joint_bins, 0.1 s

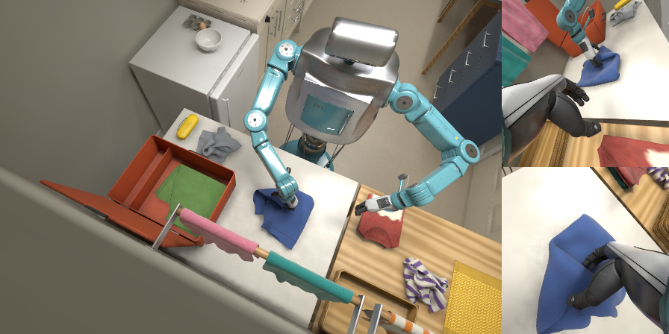R joints 77 5 -89 60 77 -74 -32, 503 -31 57, -2 -50 -86, 3 86 -50, 70, tips 16 4 124, 21 89 126, 4 90 125. L joints 35 70 -28 114 90 -65 -25, 432 302 184, 0 0 -100, -58 82 0, 50, tips 15 -14 124, 21 -80 126, 4 -79 125. Torso joints 332. Base. Camera 918 -1 1278, -38 -17 -91, -43 90 2

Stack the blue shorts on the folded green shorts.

128 129 128 129 128 128 128 185 128 130 128 128 128 128 128 127 128 128 128 128 128 128 128 128 134 128 128 128 128 128 128 128 128 128 128 128 128 128
